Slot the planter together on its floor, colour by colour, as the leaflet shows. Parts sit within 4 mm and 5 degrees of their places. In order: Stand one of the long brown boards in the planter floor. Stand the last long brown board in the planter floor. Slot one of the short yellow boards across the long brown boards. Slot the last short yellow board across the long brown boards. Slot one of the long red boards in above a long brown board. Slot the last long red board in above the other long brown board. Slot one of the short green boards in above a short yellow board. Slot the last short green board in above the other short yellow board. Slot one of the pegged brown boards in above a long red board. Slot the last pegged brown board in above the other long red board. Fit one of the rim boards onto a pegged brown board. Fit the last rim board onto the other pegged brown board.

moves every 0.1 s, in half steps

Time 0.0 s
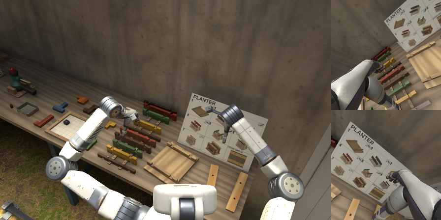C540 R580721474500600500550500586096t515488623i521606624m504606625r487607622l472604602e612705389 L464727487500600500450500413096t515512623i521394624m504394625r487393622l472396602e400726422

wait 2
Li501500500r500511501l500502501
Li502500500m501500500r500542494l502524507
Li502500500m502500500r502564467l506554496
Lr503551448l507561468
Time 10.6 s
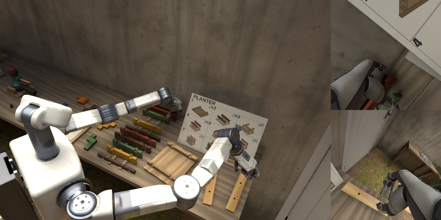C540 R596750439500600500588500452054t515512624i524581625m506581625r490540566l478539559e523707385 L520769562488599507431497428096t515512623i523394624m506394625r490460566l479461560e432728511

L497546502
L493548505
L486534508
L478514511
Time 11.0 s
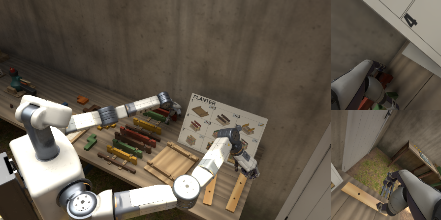C540 R596750439500600500588500452054t515512624i524581625m506581625r490540566l478539559e523707385 L518777563488599507431497428096t515512623i523394624m506394625r490460566l479461560e431731510

L471500518
L465500523
L456500529
L452502532
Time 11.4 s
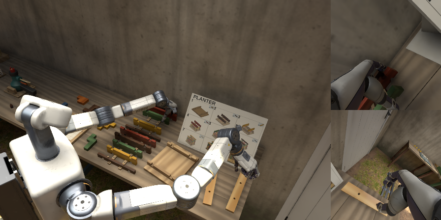C540 R596750439500600501588500452054t515512624i524581625m506581625r490540566l478539559e523707385 L512777567488599507431497428096t515512623i523394624m506394625r490460566l479461560e424735514

L448500534
L446500534
L441500535e446514531
Re500492503 L437500535
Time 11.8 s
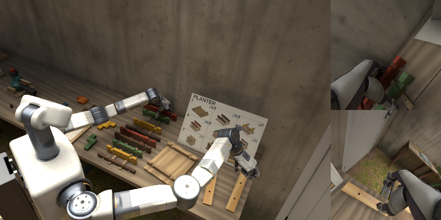C540 R596750439500600501588500452054t515512624i524581625m506581625r490540566l478539559e523707385 L503777573488599507431497428096t515512623i523394624m506394625r490460566l479461560e415739520

L437500535
L436500534
L436500534
L439500531
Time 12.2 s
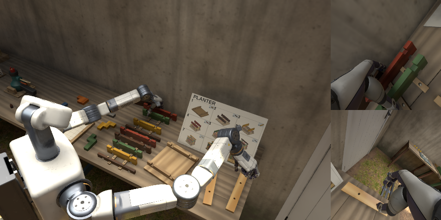C540 R596750439500600501588500452054t515512624i524581625m506581625r490540566l478539559e523706385 L489777581488599507431497428096t515512623i523394624m506394625r490460566l479461560e404741525

L446500528
L457502523
L476500515
L490500507
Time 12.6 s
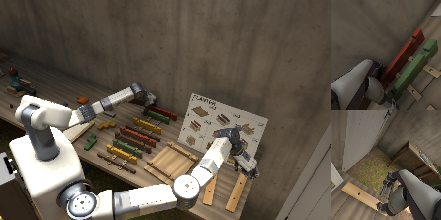C540 R596749439500600501588500452054t515512624i524581625m506581625r490540566l478539559e523706385 L480777586488599507431497428096t515512623i523394624m506394625r490460566l479461560e397742527

hold
hold
hold
L487500506
L472500513
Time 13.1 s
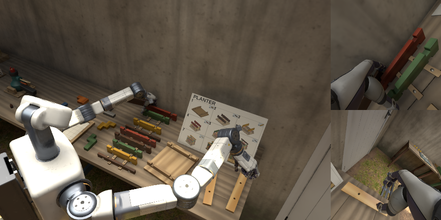C540 R596750439500600500588500452054t515512624i524581625m506581625r490540566l478539559e523706385 L480777586488599507431497428096t515512623i523394624m506394625r490460566l479461560e396742527

L455502522
L443502526
L438500530
L436500528
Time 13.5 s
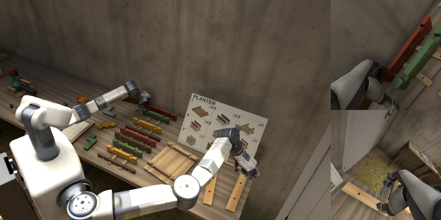C540 R596750439500600501588500452054t515512624i524581625m506581625r490540566l478539559e523706385 L470778591488599507431497428096t515512623i523394624m506394625r490460566l479461560e388743529

L440502526498498501500
L440502523
L442502519
L444502515
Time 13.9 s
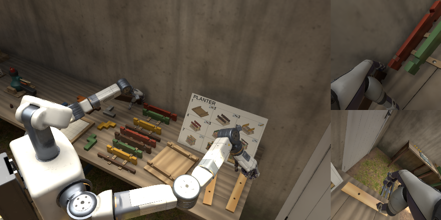C540 R596750439500600501588500452054t515512624i524581625m506581625r490540566l478539559e523706385 L458778595487599506431496427096t515512623i523394624m506394625r490460566l479461560e379743530

L450504513
L460504509
L477502506
L490500503
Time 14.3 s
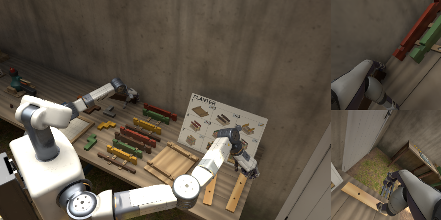C540 R596750439500600501588500452054t515512624i524581625m506581625r490540566l478539559e523706385 L450778597487599507431496427096t515512623i523394624m506394625r490460566l479461560e372743531

hold
hold
hold
L506490498
L511480495t500495501i501508501m500506500e503488505
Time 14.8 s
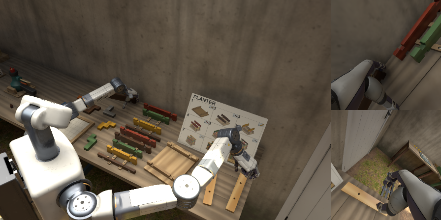C540 R596750439500600500588500452054t515512624i524581625m506581625r490540566l478539559e523706385 L450778597487599506432496427096t515512623i523394624m506394625r490460566l479461560e372743531

L511468495t500488501i500515501m500512500
L505464497t500488501i500514501m500512500
L502470499t500487500i500511500m500512500
L500482500t500488500i500511500m500512500
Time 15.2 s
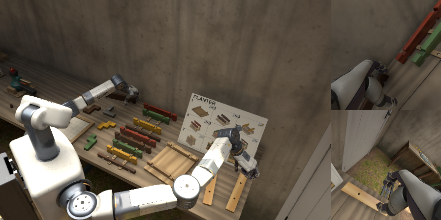C540 R596750439500600501588500452054t515512624i524581625m506581625r490540566l478539559e523706385 L451772596487599507431496427075t515499624i523411626m506407625r490460566l479461560e373740532

L498486501t500487500i500511500m500512500
L497484502t500487500i500511500m500512500
L492482506499496498500t500489500i500512500m500512500
L485486510498492497500t500490500i500512500m500512500
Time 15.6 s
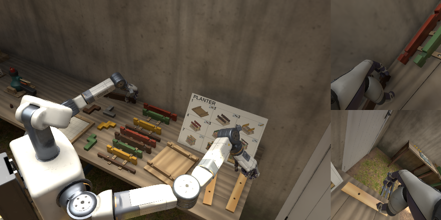C540 R596750439500600500588500452054t515512624i524581625m506581625r490540566l478539559e523706385 L451769597488599506432496427045t515483624i523425626m506423625r490460566l479461560e373739533

L480492517499488496500t500491500i500506500m500511500
L477498519499486496500t500492500i500505500m500505500
L474502519499484496500t500497500m500504500
L472502520499484496500t500501500i500502500m500501500
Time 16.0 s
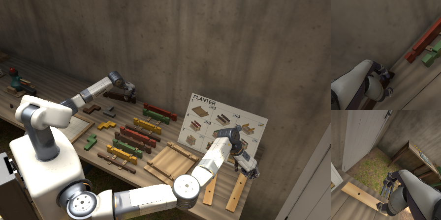C540 R596750439500600501588500452054t515512624i524581625m506581625r490540566l478539559e523706385 L447768600490599504439497421027t515474624i523433626m506432625r490460566l479461560e371739533

L472502520499484496500t500495499i500504499m500504499r500500499l500500499
L473500521499486496500t500499500i500500499m500501500l501500500
L472502520499486496500t500495499i500502499m500502499l500500499
L474502519499484496500t500501500i500498500m500499500l500500501
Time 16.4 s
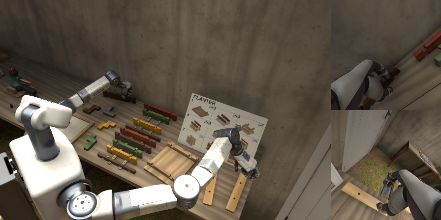C540 R596750439500600501588500452054t515512624i524581625m506581625r490540566l478539559e523706385 L441768604493600503447499415022t515472624i523435625m506435625r490460566l479461559e368738533

L474502519499484496500
L473500521499484496500r500500501
L472500520498484497500
L472502520498484497500
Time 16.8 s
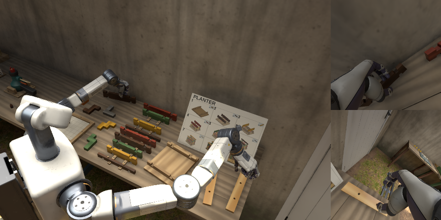C540 R596750439500600501588500452054t515512624i524581625m506581625r490540566l478539559e523706385 L436768608496600501457499410024t515473624i523434625m506434625r490460566l478461560e366738533

L474502519499486496500
L475502520499486496500
L476502522499484496500
L477504523499484496500
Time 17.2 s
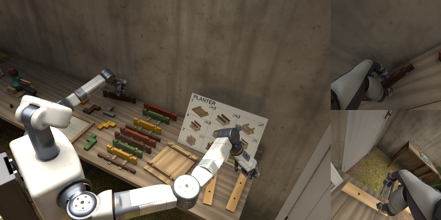C540 R596750439500600501588500452054t515512624i524581625m506581625r490540566l478539559e523706385 L431769612498600500466500406024t515473624i523434625m506434625r490460566l478461560e365738533

L483504524
L486504525499496498500
L491504521
L494504519
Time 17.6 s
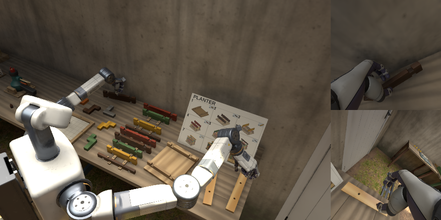C540 R596750439500600500588500452054t515512624i524581625m506581625r490540566l478539559e523706385 L429770617500600499470499404024t515473624i523434625m506434625r490460566l478461560e367737533

L496504515
L498502511
hold
L500500503
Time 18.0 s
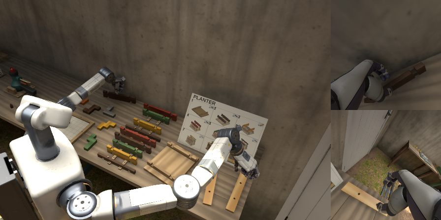C540 R596750439500600500588500452054t515512624i524581625m506581625r490540566l478539559e523706385 L428770619500600499470499405024t515473624i523434625m506434625r490460566l478461560e368736533

hold
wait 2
L499514498
L497528500t500496500i500503500m500504500
L498536501
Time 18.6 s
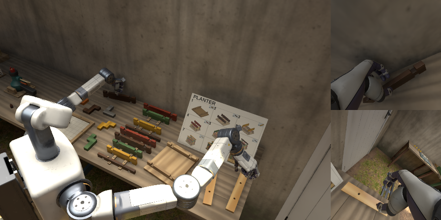C540 R596750439500600501588500452054t515512624i524581625m506581625r490540566l478539559e523706385 L428772619500600499470499405023t515472624i523434625m506435625r490460566l478461560e368737533

L500534500t500496500i500503500m500504500
L502524499t500497500i500503500m500504500
Lt500497500i500503500m500504500
L500502500t500497500i500504500m500504500
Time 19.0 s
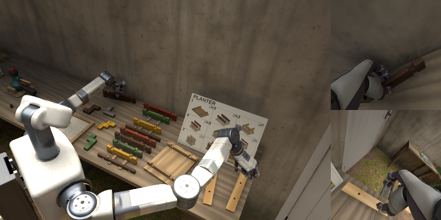C540 R596750439500600500588500452054t515512624i524581625m506581625r490540566l478539559e523706385 L428777619500600499470500405014t515468624i523438625m506440625r490460566l478461560e368739532

Lt500497500i500504500m500499500
Lt500501500i500504500m500499500
Lt500499500i500499500m500501500
Lt501490497i499504498m500506498r500500498l501500498
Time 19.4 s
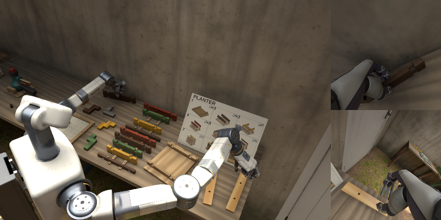C540 R596750439500600501588500452054t515512624i524581625m506581625r490540566l478539559e523706385 L428777619500600499470500405013t515468624i524441625m506440625r490460566l478461560e368739532

L500492500t502480493i498508497m500510496r500500497l501500497
L500476500t502475490i498511496m499512494
L506456488500504500500i498511496r500500497l501500497
L514444465502514499500i498512495m499512494r500500497
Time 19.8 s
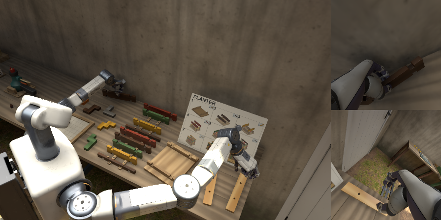C540 R596750440500600500588500452054t515512624i524581625m506581625r490540566l478539559e523706385 L428774618500600499470499405008t515465624i523441625m505442625r490460563l479461557e368738533

L525446438500524500500r500500497l501500497
L533460415500534500500t502478491r500500497e453498496
L540472401500538500500r500500497l500500498e454500494
L542478394500542500500e458500493
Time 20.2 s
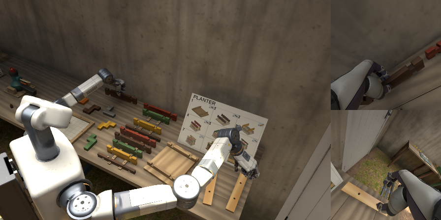C540 R596750439500600500588500452054t515512624i524581625m506581625r490540566l478539559e523707385 L434765604500600500451500413008t515465624i523441625m506442625r491460560l480461554e359738532

L543476395497542500500i499511496r499499498l500499498
L543476395497542500500
L545476394497542500500
L543478395500542500500r500499499l500499499
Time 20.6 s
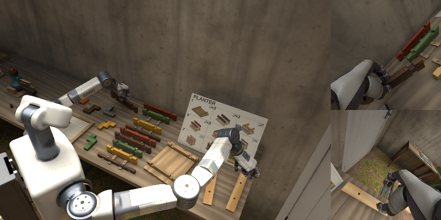C540 R596750439500600501588500452054t515512624i524581625m506581625r490540566l478539559e523706385 L442761583500600500429500429008t515465624i523441625m506442625r490459558l479460552e355738531

L543478395500542500500
L545480397499542498500
L547482398497542500500r500499499l500499499
L550484401497540500500
